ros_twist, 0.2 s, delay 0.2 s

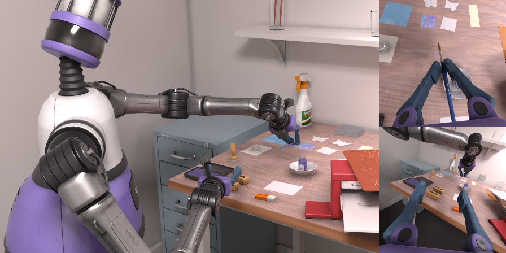R 420 153 123, 35 94 0, 94 -35 0, 71. L 698 434 98, 48 47 -74, 84 -48 24, 6. Camera 249 -1396 769, 5 95 -31, 100 -7 -6

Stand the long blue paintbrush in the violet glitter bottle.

right_twist: {linear: {x: 0.000, y: 0.000, z: 0.000}, angular: {x: 0.00, y: 0.00, z: 0.00}}
right_gripper: {position: 0.071}
left_twist: {linear: {x: 0.016, y: -0.018, z: 0.094}, angular: {x: -0.55, y: -0.06, z: 0.45}}
left_gripper: {position: 0.000}
